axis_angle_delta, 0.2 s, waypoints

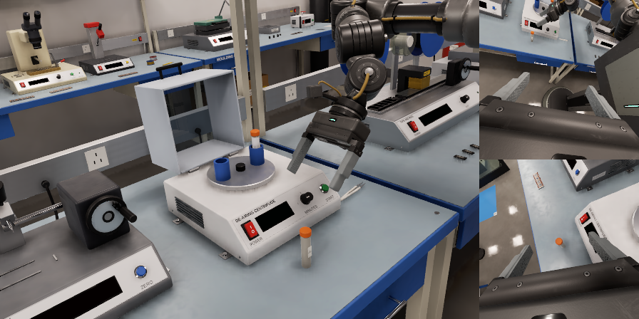R 444 -463 185, 69 -3 -73, -13 -99 -8, 110. L 416 43 412, -26 -73 -63, -97 18 18, 110. Camera 971 3 545, -55 -72 -41, -77 64 -9

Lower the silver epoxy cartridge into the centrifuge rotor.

right position: 2.4 0.9 -3.9; rotation: -0.48 0.14 -0.86 5.8
left position: 0.0 0.0 0.0; rotation: -0.68 0.66 -0.31 0.1
